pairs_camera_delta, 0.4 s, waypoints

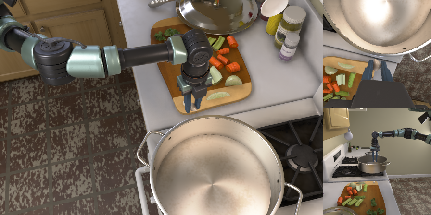R 87 -3 934, 4 54 84, -93 34 -17, 18. Camera 971, -4 -54 -84

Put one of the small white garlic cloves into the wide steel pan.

position x=+3 y=+92 z=-20 rotation rx=-0.2 ry=+0.0 rz=+0.0 grip=-3
